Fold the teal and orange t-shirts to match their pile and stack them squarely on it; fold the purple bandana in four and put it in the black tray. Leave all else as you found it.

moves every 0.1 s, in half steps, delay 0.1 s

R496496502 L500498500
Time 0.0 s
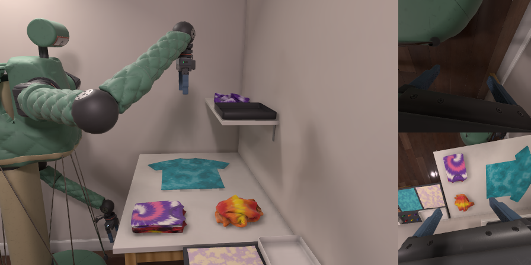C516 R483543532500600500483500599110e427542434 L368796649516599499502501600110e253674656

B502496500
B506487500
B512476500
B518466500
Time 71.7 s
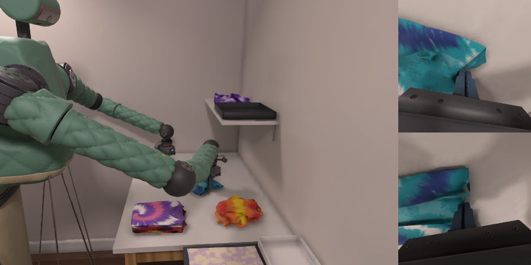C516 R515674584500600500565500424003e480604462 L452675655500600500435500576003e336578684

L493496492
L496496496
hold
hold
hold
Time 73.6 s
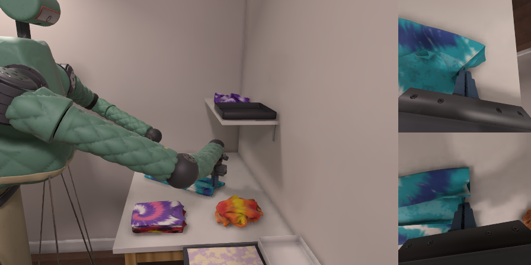C516 R522674586500600500589500454003e482598467 L437674629500600500411500546003e330580683

R502496506502478500500 L475498442498480500500
R502496506500478500500 L475498442500480500500
R503496508500478500500 L477496440500478500500
R501496508500478498500 L481496441500478500500
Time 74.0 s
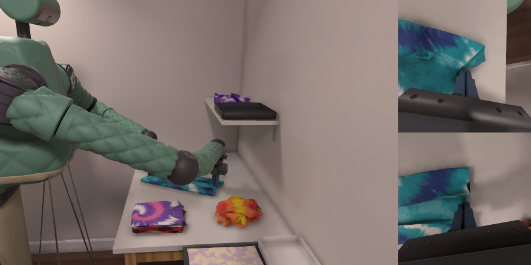C516 R523674588499600500595500469003e482596470 L432674616500600500405500531003e329586680

R497496508500478498500 L481498441500478500500
R495496510500478500500 L481498439500480502500
R495496510500480500500 L485498441500480500500
R495496510500478500500 L487498439500478500500
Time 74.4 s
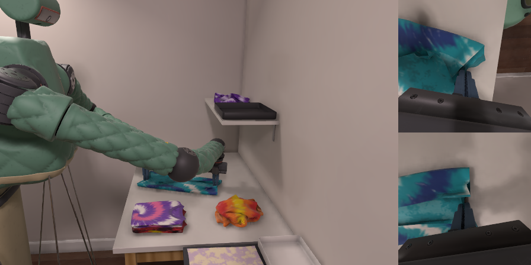C516 R523674590500600500599500484003e482595472 L429674604500600500401500515003e328596675

R493498509500478500500 L485498441500478500500
R491500509500478500500 L487500437500480500500
R489502509502480500500 L489502439500480500500
R491502509502482500500 L494504446500482500500e512550469
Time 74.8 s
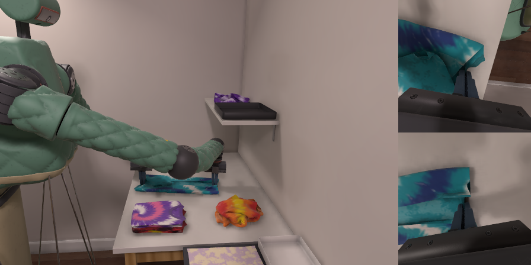C516 R521675593500600500600500501003e482594475 L426675591500600500400500499003e329609668

R490500507500484500500 L495502456500484500500
R492500505500488500500 L496500468500488500500
R494500502500492500500 L496500476500492500500
L497500486
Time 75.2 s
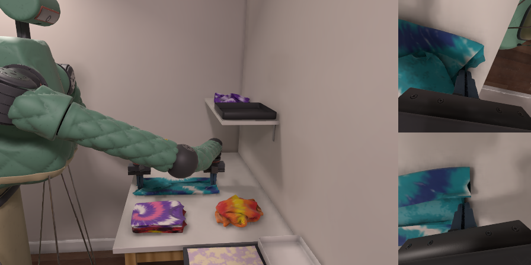C516 R520676594500600500599500511003e481594476 L426676583500600500401500489003e330615663

hold
hold
R498496498
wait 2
R498496498500500500519 L498496498500500500519
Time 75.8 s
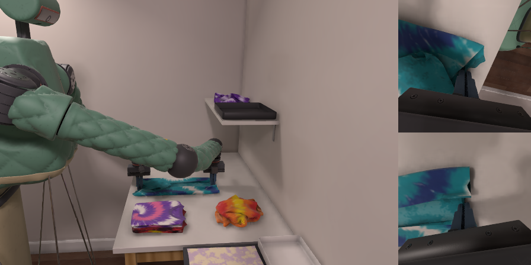C516 R520676595500600500599500512003e481594476 L425676582500600500401500488003e330616663

R500494498 L496496498
R504494498 L494496498
R506496498 L492496497
R508496497 L490496497
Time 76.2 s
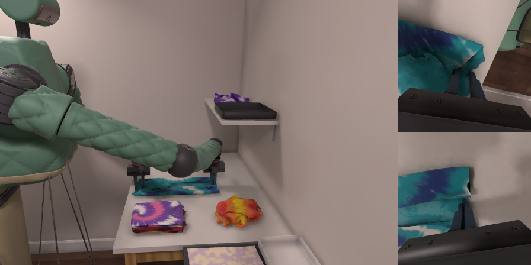C516 R521676595500600500599500512003e481594477 L425676582500600500401500488022e329615663

R510496499 L486498497
R516494501 L482496495
R520494500 L477494494
R522492500 L473492494
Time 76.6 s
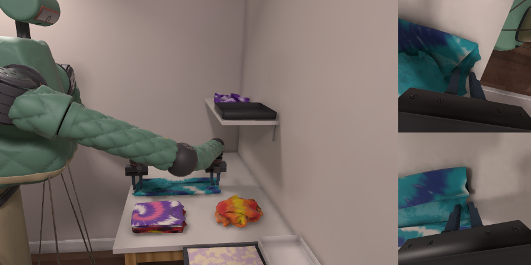C516 R524676595500600500599500512022e481593479 L421675581500600500401500488022e327614664

R524488500 L472492496
R522480502 L474484496
R520474500 L475474494
R516468499 L480468496
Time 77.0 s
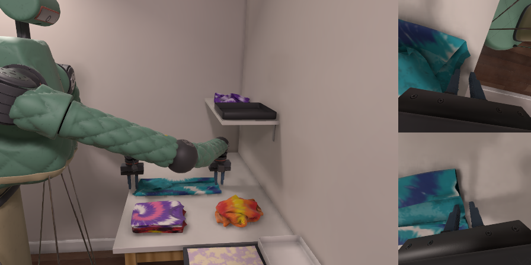C516 R529673596500600500599500512022e482590481 L416673581500600500401500488022e324610666

R514464499 L484466497
R508474499 L490476497
hold
R498498496
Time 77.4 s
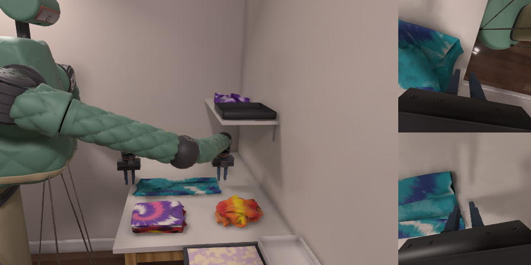C516 R532668596500600500599500512022e483587481 L413668580500600500401500488022e323608667

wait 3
L500498498
hold
R498498498e484500523 Le504488500
Re482494525 L498498498e502482498
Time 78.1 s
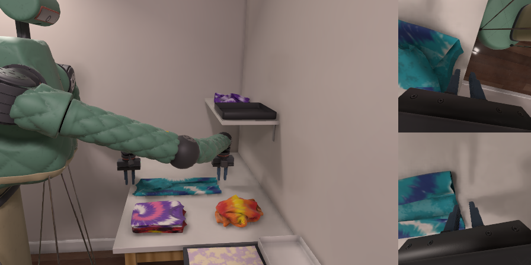C516 R532668596500600500599500512022e482588481 L414668580500600500401500488022e323607667

Re482486527 Le500480494
Re480484530 Le497480492
Re478480532 Le497476492
Re477478534 Le497474490
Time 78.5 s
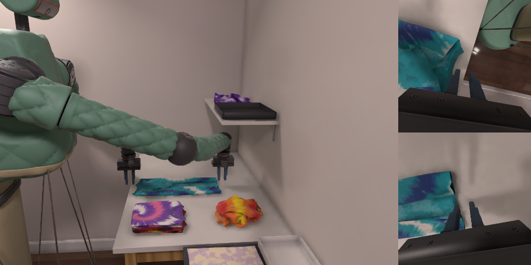C516 R532668596500600500599500512022e480584483 L413668580500600500401500488022e322603666

Re477478534 L498500498e497472490
Re475476536 Le497472490
Re475474536 Le499474490
Re475474538 Le499474490
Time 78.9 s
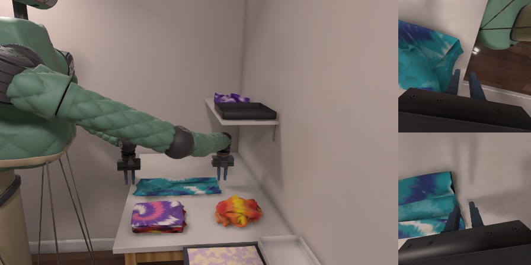C516 R532668596500600500599500512022e477579486 L413668580500600500401500488022e321597664

Re473474540 Le499474490
Re471474542 Le499474490
Re471474542 L500496498e499474490
Re471476542 Le501476490
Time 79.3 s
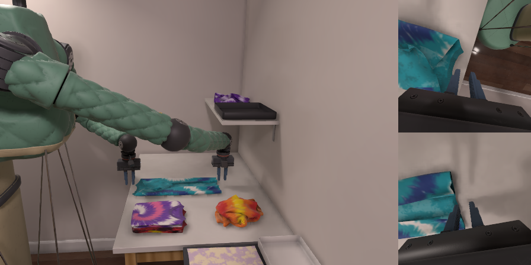C516 R532668596500600500599500512022e474573490 L414668580500600500401500488022e320591661

R496494496e473478540 Le501480492
Re477482538 L498496498e502484494
Le502490498
hold
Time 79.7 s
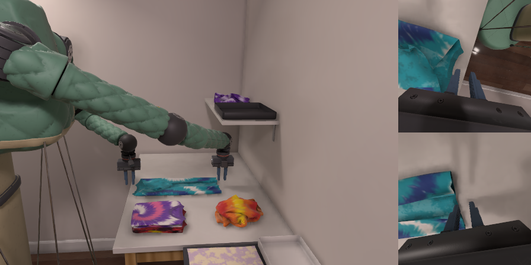C516 R532668596500600500599500512022e471570492 L413668580500600500401500488022e319588660

hold
hold
hold
R485494493502500500520 L500496500500500500520
R471494490504500500500 L500496504498500500500
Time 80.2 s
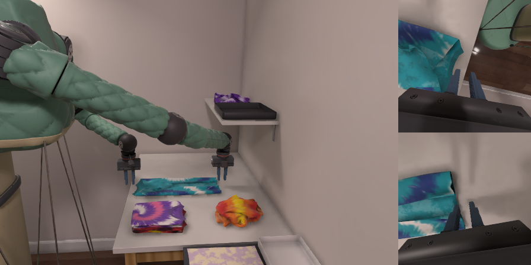C516 R531668596500600500599500512028e472570491 L414668580500600499401500488022e320588660

R457496485504500500500 L503496508496500498500
R442496482506500500500 L505496510494500498500
R428496479508500501500 L505498514494500498500
R416496476508500501500 L507498517492502499500
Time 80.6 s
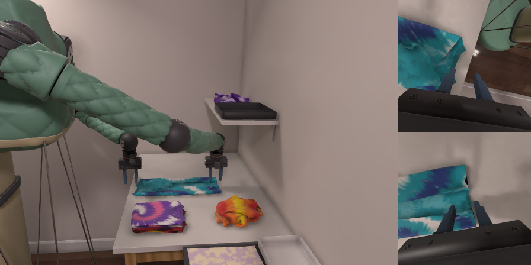C516 R519668593500600505599499512042e475574477 L415668583501600496401500488042e319585662

R408496475510500501500 L509496517490502499500
R410496475510502503500 L509496517492500499500
R410498475508502503500e488534449 L509496517492500499500
R410496477508500501500 L510496519492502499500
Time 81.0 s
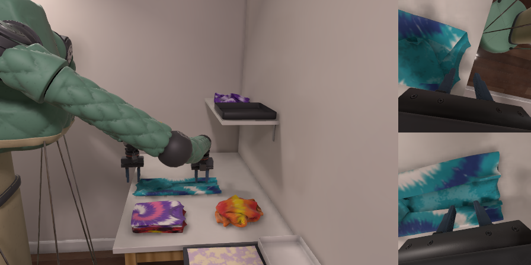C516 R500668587499599511599499511042e476581461 L417668587501599489401500488042e319580665

R410498477510500501500 L508496519490502499500
R410498475510500501500 L507496517490500499500
R412496475510502501500 L509496517492500499500
R410496475508502503500 L509496517492502501500
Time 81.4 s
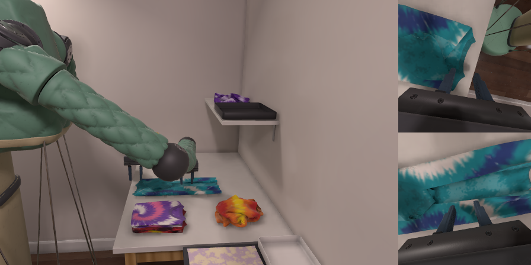C516 R480668582499598519599499510042e474587448 L419667592502598482401500489042e318575669

R410498475508500503500 L507496517492502501500
R410498477510500501500 L507496517492502499500
R412498475510500501500 L510498519490500499500
R408496475508500501500 L510496519490500499500
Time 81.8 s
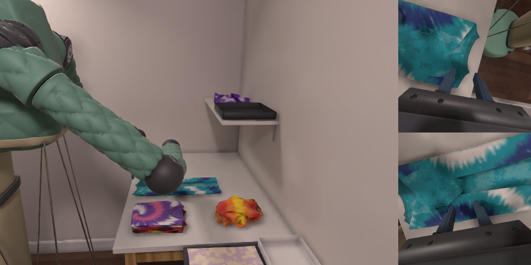C516 R461668577498597526600499510042e469593439 L421667596502597475400500490042e319571671

R412496475508500501500 L507496517492502499500
R408498475510500501500 L507496517492502499500
R412498473510502501500 L509496517492500499500
R412496477508502501500 L509496517492500499500
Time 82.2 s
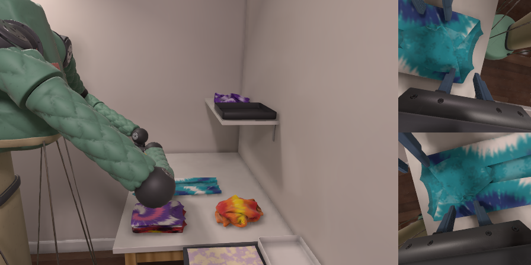C516 R442667572498595532600499509042e463599431 L424667600503595469400500491042e319567673

R426496480508500501500 L507496515492500499500
R436498481506500502500 L505496514494500498500
R453498486504500502500 L503496508496502498500
R463498491504500500500 L502498506496502500500
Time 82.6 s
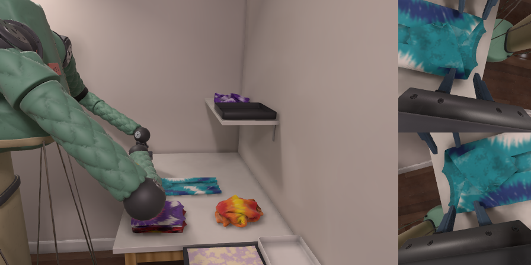C516 R428667568497593536600500509042e458604426 L425667604503593464400500492042e319565674

R481498493 L500498502498500500500
hold
L498496498
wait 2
R498500498 L498500498
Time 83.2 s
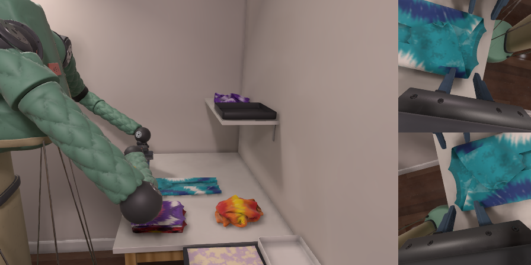C516 R426667568497593537600499509042e457605425 L425667604503593463400500492042e319565674

R498502498 L498504498
R496506496 L498506498
R496510496 L498508498
R498514496 L496512498
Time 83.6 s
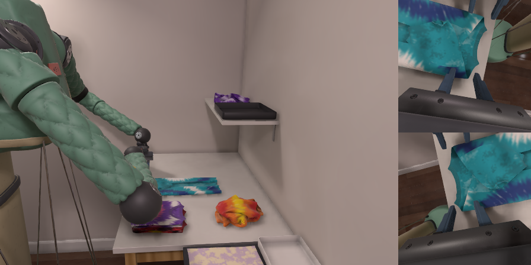C516 R425669568497593537600499509042e456606425 L425668604503593463400500492042e319566674

R498516496 L496516498
R498518496 L498518498
R498518496 L498518498
R498514498 L498514498
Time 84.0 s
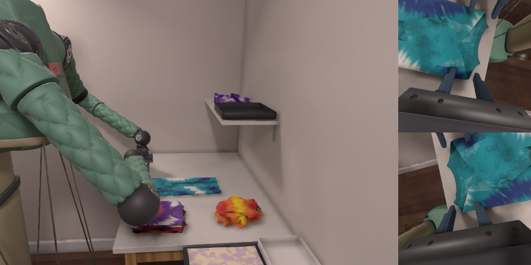C516 R425673567497593537600499509042e454607425 L425673604503593463400500492042e319569672

R498512498 L498510498
R498508498 L500508498
R498506498 L500506498
hold
